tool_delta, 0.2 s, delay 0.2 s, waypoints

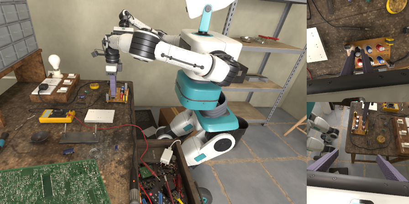R -173 319 1128, 4 79 -61, -100 0 -6, 128. L -171 442 812, 0 100 0, -7 0 100, 20. Base. Camera 486, 5 51 86, 100 -9 0

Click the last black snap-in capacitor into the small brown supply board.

R500500501500500500501 L500501509500500500480 B500500500
